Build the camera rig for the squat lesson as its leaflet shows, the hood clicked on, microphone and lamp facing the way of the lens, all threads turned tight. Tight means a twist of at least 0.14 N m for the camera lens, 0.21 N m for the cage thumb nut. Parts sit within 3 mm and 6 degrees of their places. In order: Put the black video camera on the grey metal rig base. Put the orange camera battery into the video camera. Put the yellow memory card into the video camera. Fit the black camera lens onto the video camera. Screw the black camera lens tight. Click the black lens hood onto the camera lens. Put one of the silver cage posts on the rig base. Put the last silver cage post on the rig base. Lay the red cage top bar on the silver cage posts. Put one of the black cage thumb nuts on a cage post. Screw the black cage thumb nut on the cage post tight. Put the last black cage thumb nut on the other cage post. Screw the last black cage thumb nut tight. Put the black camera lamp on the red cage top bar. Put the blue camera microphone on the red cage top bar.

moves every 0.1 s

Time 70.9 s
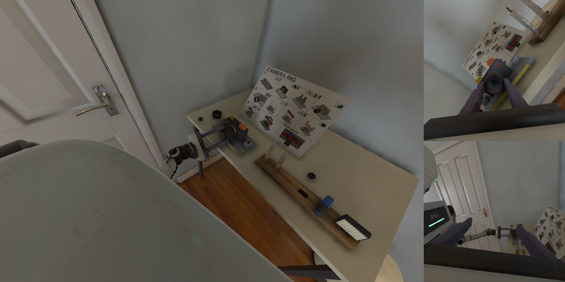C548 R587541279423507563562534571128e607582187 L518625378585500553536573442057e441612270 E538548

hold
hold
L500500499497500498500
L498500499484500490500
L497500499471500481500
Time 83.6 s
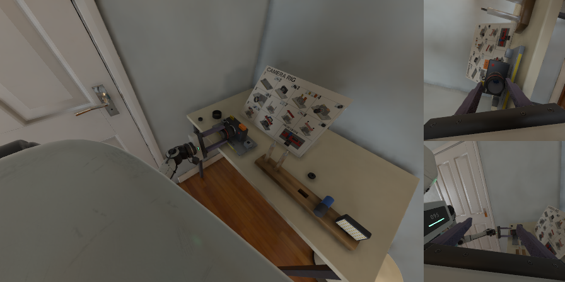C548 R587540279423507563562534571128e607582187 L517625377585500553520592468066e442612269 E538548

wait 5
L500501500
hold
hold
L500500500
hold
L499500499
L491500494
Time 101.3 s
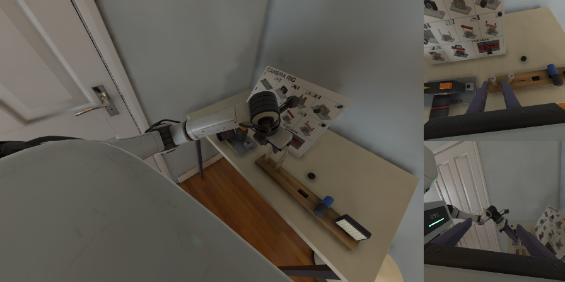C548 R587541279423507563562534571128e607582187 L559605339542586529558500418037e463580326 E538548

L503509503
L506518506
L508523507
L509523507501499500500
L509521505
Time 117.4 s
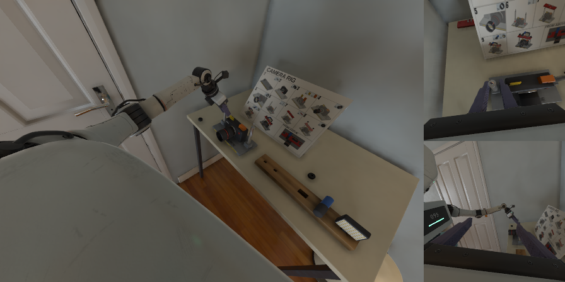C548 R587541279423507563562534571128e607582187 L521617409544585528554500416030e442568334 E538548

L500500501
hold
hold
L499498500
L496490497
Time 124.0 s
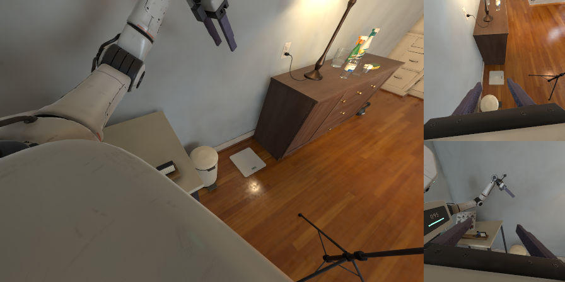C548 R588541279423507563562534571128e607582187 L515539409547581536561500421074e446534342 E538548

R500499498 B464502442
L500499500 B461502436
L501500500500501500500 B458503432
B455503428
B453503424
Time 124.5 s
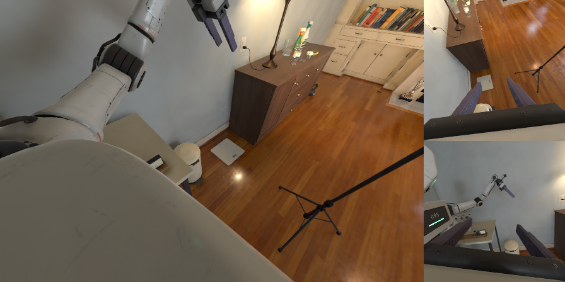C548 R588541279423507563562534571128e607582187 L515539409547581536560500420074e447534342 E538548

B451503422
B450504420
B449504418
R499500500 B449504417
B449504418
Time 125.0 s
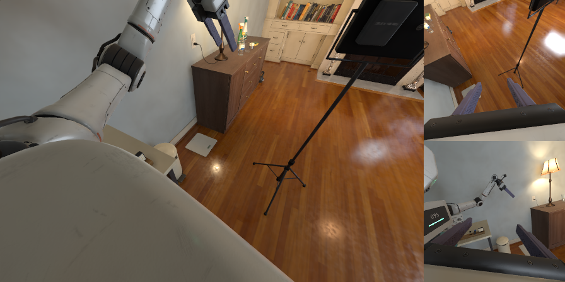C548 R588541279423507564562534571128e607582187 L515539409547581536561500420074e447534342 E538548

B450504419
B451504420
B452504422
B453503425
B456502429
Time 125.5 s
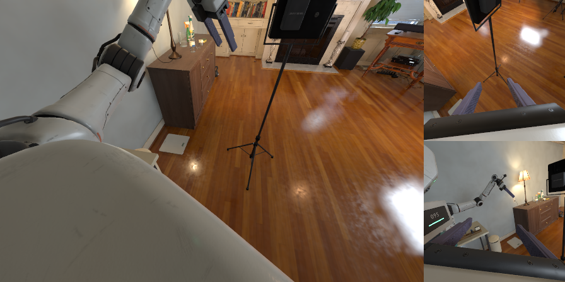C548 R588541279423507564562534571128e607582187 L515539409547581536561500420074e447534342 E538548

B459502434
B462502439
R499500501 B465502444
L499500501 B469502449
B473501456
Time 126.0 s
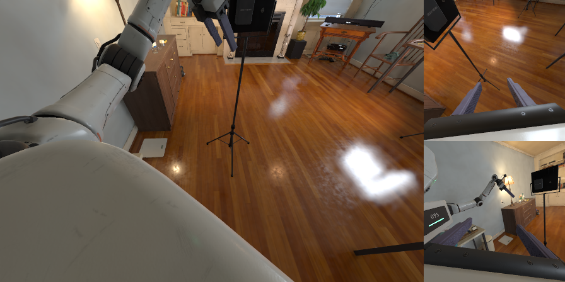C548 R588541279423507564562534571128e607582187 L515539409547581536561500420074e447534342 E538548

B477501463
B481501471
R499500501 L499500500 B486500478
R499500502 B491500485
L499501501 B496500493
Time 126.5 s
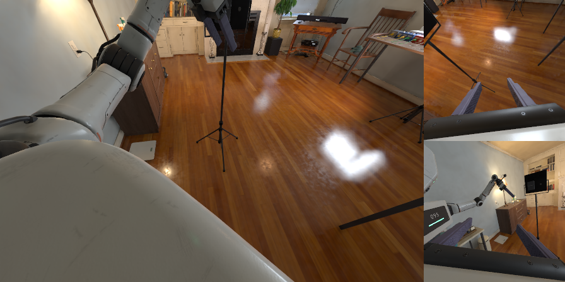C548 R587541279423507564562534571128e607582187 L515539409547581536561500420074e446534342 E538548

B499500501
B501500508
B501500515
B501500522
R499500501 L499500500500499500500 B501500528
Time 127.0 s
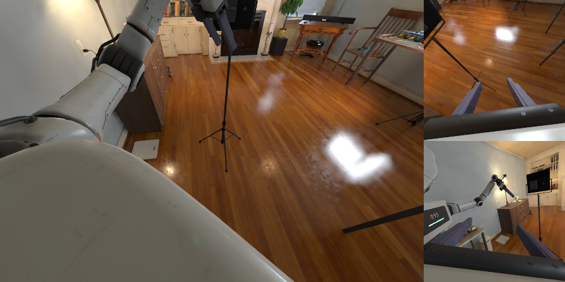C548 R587541279423507563561534571128e607582187 L515539409547581536561500420074e446534342 E538548

B502500535
L499500500 B503500542
L499500501 B503500548
B503500553
L499500500 B503500558
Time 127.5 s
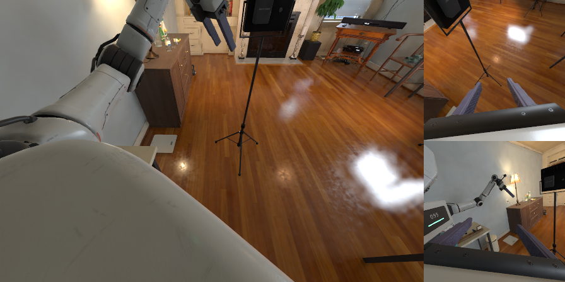C548 R587541280423507563561534571128e607582187 L514539409547581536561500421074e446534342 E538548

B504500563
B505500568
R500500501 L499500500 B505500572
B504501575
B504501578
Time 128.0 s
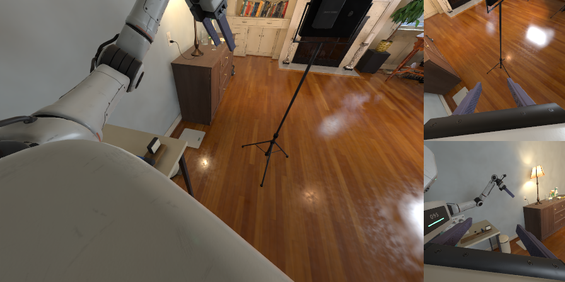C548 R587541280423507563561534571128e607582187 L514539409547581536561500421074e445534342 E538548

R499500500500500500500 B505500580
R500500500 B505500582
B505500583
B505501583
B506501583
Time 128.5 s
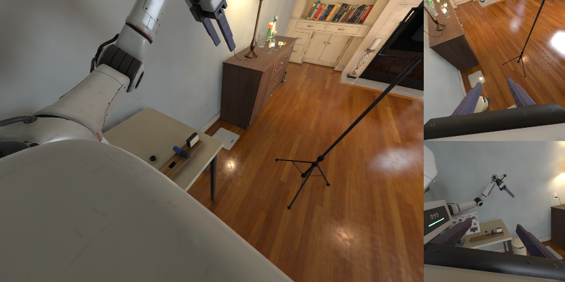C548 R587541280423507563561534571128e607582187 L514539409547581536561500421074e446535342 E538548

B505500582
B505500581
B505500579
B505500576
B504500573
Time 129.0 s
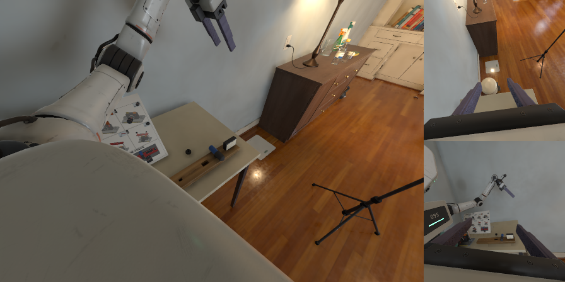C548 R587541280423507563561534571128e607582187 L514539409547581536561500421074e446534342 E538548

B504501570
B504501566
B504500561
L501500500 B504500556
B503500550
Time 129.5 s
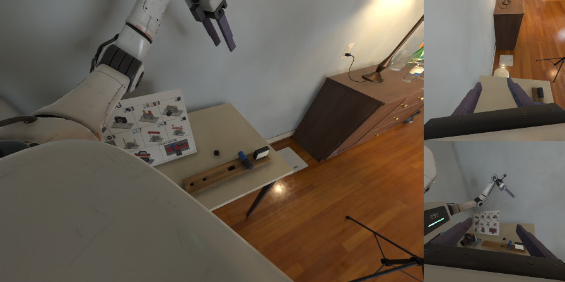C548 R587541280423507563561534571128e607582187 L514539409547581536561500421074e446535342 E538548

L501500500 B503500544
R500500499 B502500538
B502500532
B502500525
L501500500 B501500519
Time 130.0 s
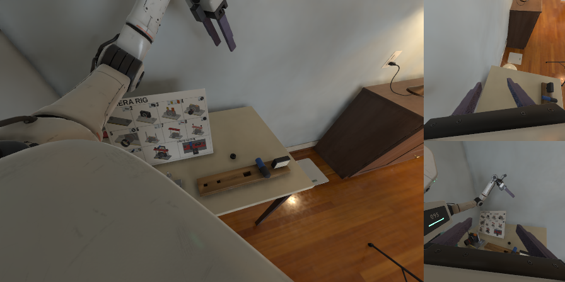C548 R587541280423507563561534571128e607582187 L514539409547580536561500421074e446534342 E538548

R501500500 B500500512
R501500499 L501500499
hold
L501500500
R500500500
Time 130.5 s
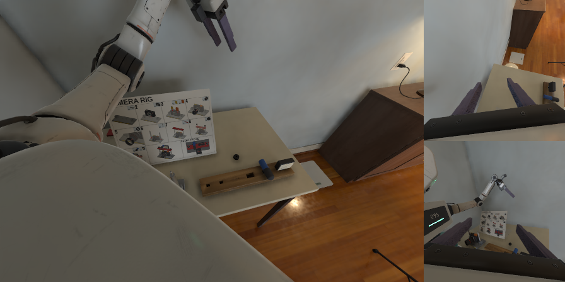C548 R588541279423507563561534571128e607582187 L515539409547581536561500421074e446534342 E538548

hold
hold
hold
B503500495
B511500481
L502501500 B520499466
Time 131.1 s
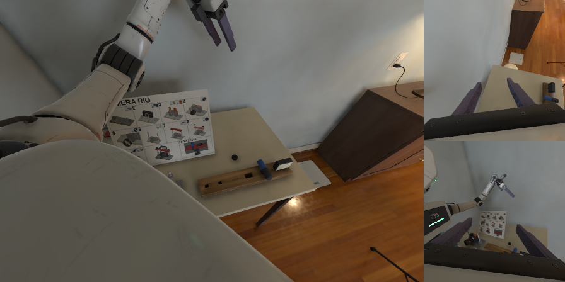C548 R588541279423507563561534571128e608582187 L515538409547580536561500421074e447534342 E538548

R503501501 L504502501 B524499460
B520500467
B510500483
L495498499
R497499499
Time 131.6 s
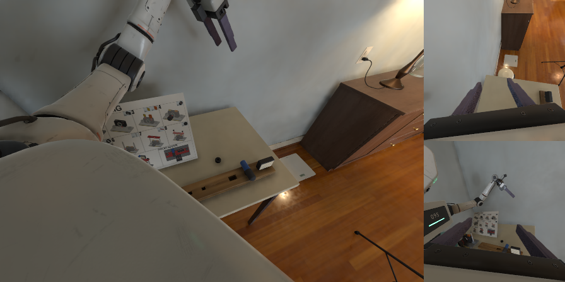C548 R588541279423507563561534571128e607582187 L515539409547581536561500421074e446534342 E538548

hold
hold
hold
hold
L489501500
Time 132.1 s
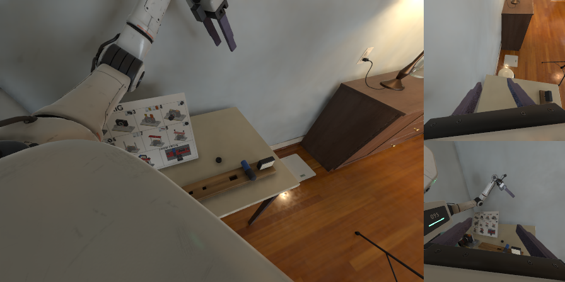C548 R587541279423507563561534571128e607582187 L515539409547581536561500421074e446534342 E538548

L477503500
L462505500501500499500
L452506500
L446509499500501500500
L444511497499502500500
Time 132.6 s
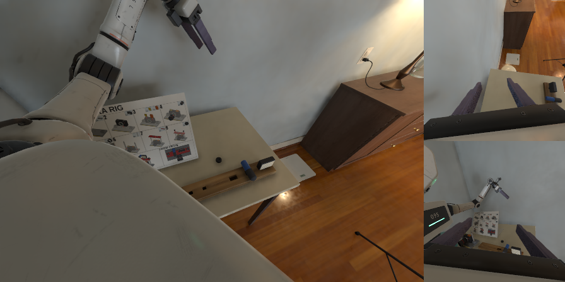C548 R587541279423507563561534571128e607582187 L493542409548580537561500421074e429539339 E538548

L444516495499502501500
L444521492498503503500
L446526489497504505500
L449529488496504507500
L450531487496504508500
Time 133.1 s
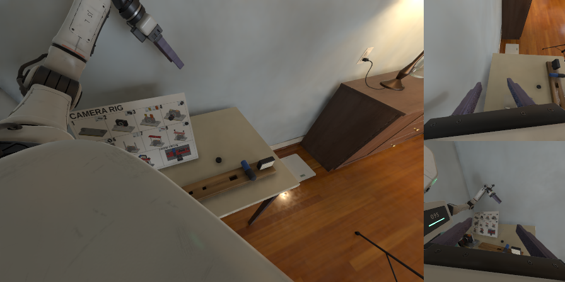C548 R587541279423507563561534571128e607582187 L463554404544584531556502417074e406541328 E538548

L450532486496504507500
L449532485496505507500
L449532485496505508500
L450532485496504508500
L450533485496504507500
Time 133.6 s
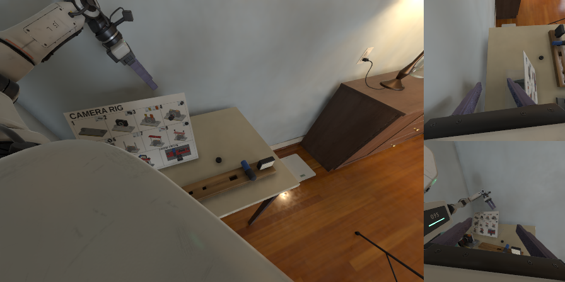C548 R587541279423507563561534571128e607582187 L436572396534591522549503413074e390529312 E538548

L450532486496505507500
L449532486496505507500
L449532486496504508500
L449532485497504508500
L450532485497504508500
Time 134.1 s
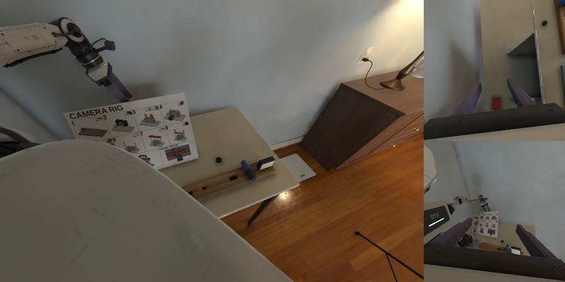C548 R587541279423507563561534571128e607582187 L408590388523596513540503409074e386520305 E538548

L450532486496504508500
L449532486496505508500
L450532486496505507500
L450531486496504507500
L450531486497504508500
